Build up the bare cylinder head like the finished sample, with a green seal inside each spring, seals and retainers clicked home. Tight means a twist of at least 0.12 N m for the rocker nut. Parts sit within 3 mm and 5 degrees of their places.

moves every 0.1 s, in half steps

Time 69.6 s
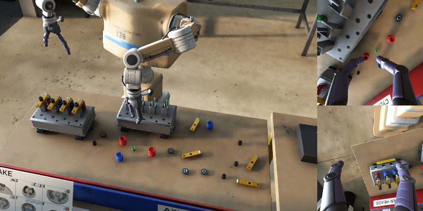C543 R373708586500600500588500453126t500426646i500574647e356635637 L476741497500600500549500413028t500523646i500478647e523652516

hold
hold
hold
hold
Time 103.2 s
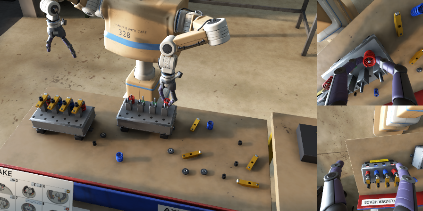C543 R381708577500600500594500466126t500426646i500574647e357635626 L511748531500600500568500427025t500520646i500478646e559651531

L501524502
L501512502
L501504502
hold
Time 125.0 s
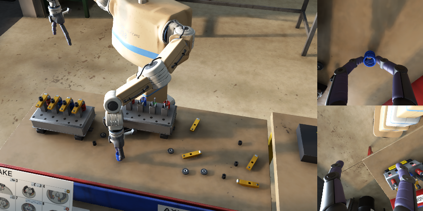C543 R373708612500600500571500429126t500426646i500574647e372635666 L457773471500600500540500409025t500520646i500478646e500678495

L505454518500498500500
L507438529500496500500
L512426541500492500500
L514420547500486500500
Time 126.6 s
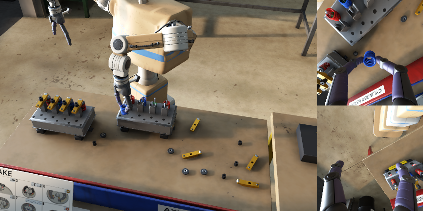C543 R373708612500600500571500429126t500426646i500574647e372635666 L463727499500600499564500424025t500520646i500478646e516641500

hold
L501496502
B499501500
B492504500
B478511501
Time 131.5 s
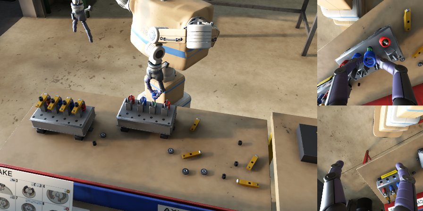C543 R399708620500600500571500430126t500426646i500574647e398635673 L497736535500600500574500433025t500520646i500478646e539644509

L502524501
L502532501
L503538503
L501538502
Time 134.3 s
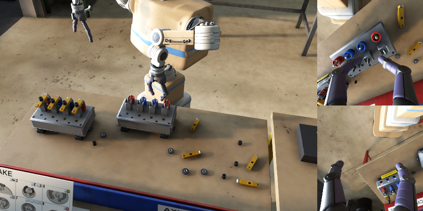C543 R399708620500600500571500430126t500426646i500574647e398635673 L500733525499600500573501432039t500528646i500472646e546644507

L535488408498504499500
L536518404498504499500
L535536410498504499500
L533550416498506499500e522534487
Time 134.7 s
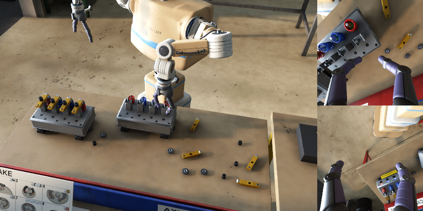C543 R399708619500600500571500430126t500426646i500574647e398635673 L507737505500600501571501430039t500528646i500472646e558649503

L532560422
L529570425498504499500
L527574433498504499500
L525580440496506499500e494558484
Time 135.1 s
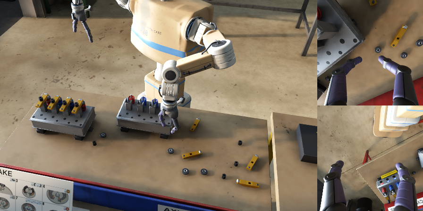C543 R399708619500600500572500430126t500426646i500574647e398635673 L513752489500600501569501427039t500528646i500472646e560658501

L519580451e498560485
L514570464498504501500e497556489
L510556478
L505532491
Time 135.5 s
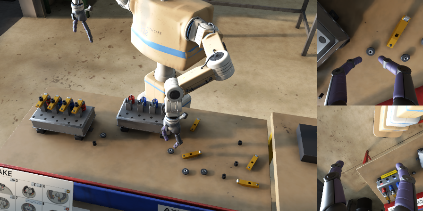C543 R399708619500600500571500430126t500426646i500574647e398635673 L515765483500600501567501426039t500528646i500472646e560669498

L501512498
hold
hold
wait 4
L501496504
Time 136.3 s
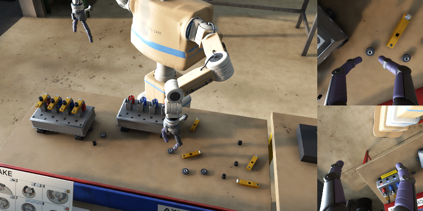C543 R399708619500600500571500430126t500426646i500574647e398635673 L515767482500600500567500426039t500528646i500472646e560670498

hold
hold
hold
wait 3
L501512502
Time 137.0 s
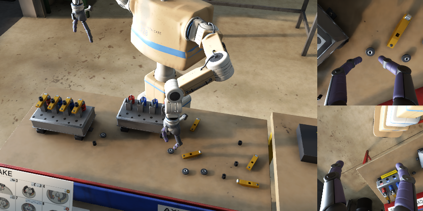C543 R399708619500600500571500430126t500426646i500574647e398635673 L515767482500600500567500426039t500528646i500472646e560670498

L502530501
L502542501e488534497
L499544502e488538497
L501536502e488528497
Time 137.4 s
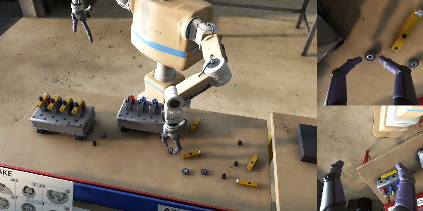C543 R399708619500600500571500430126t500426646i500574647e398635673 L515776482500600500567500426039t500528646i500472646e558676498

L501526502e488520497
L501514502
L501504502
hold
hold
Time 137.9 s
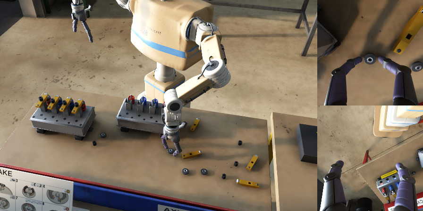C543 R399708620500600500572500430126t500426646i500574647e398635673 L515779482500600500567500426039t500528646i500472646e558678498

Lt500495500i500504500
hold
hold
Lt500495500i500504500
Lt500495500i500504501
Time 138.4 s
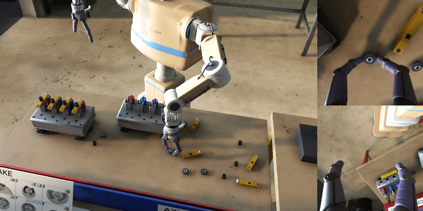C543 R399708619500600500572500430126t500426646i500574647e398635673 L515779482500600500567500426032t500525646i500476646e558678498

Lt500495500
Lt500495500i500505500
L501502502t500496499i500505499
Lt500490496i500513495
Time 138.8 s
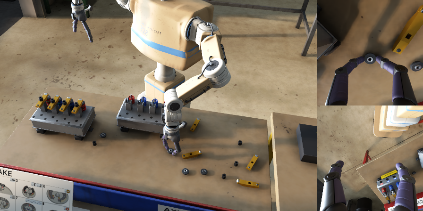C543 R399708620500600500571500430126t500426646i500574647e398635673 L515779482500600500567500426027t500522646i500478647e558678498

Lt500485494i500522491
L501494504t500485494i500522491
L498480506t500485495
L492458508
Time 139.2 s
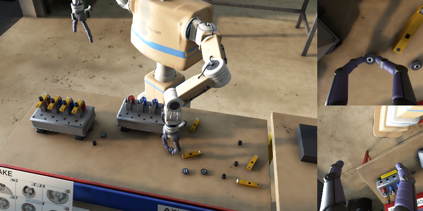C543 R399708619500600500571500430126t500426646i500574647e398635673 L515777482500600500567500426024t500521646i500480646e558677498

L482436514
L470420527
L456412540
L447410552
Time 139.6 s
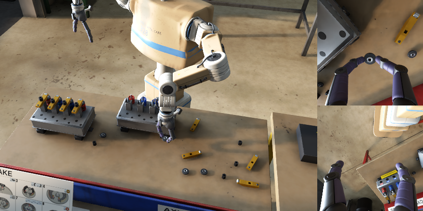C543 R399708619500600500571500430126t500426646i500574647e398635673 L507760488499600500567500426024t500521646i500480646e557670498

L446414560e456442511
L449420567e450432517
L449422573e448430523
L452430578501498498500e448442525
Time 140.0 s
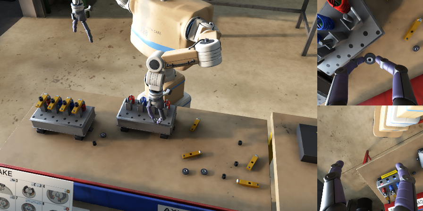C543 R399708620500600500571500430126t500426646i500574647e398635673 L496744502500600499567500426024t500521646i500480646e548657501

L451432582e447444529
L455442587e447446533
L458450594502500501500e449456534
L465470598e447476529
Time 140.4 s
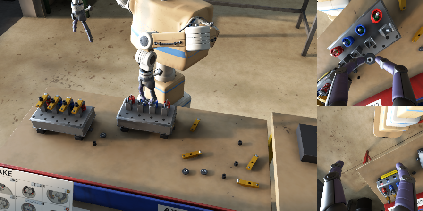C543 R399708620500600500571500430126t500426646i500574647e398635673 L487733521500600499568499426024t500521646i500480646e538645508

L468494601e441492525
L476516589e443506520
L483530564e453518512
L490528537e467520506
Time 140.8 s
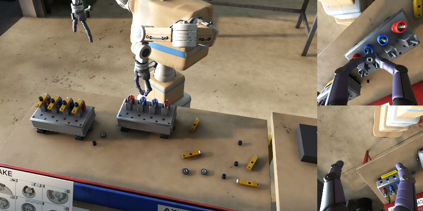C543 R399708620500600500571500430126t500426646i500574647e398635673 L482737537501600499568499426024t500521646i500480646e526645513

L498516514e485512500
L501506502
hold
L504498501
hold
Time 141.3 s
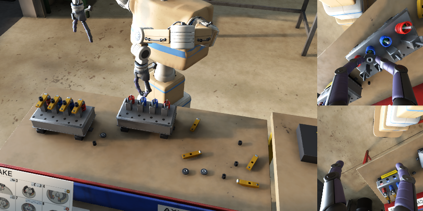C543 R399708620500600500571500430126t500426646i500574647e398635673 L481739538500600500568500426024t500521646i500480646e524647513

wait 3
L504498499
L504498499500498500500
hold
hold
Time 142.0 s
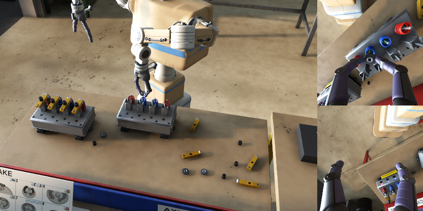C543 R399708620500600500571500430126t500426646i500574647e398635673 L482739538500600500568500427024t500521646i500480646e524647513

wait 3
L502502501
L502506499
L502510499
L502514501
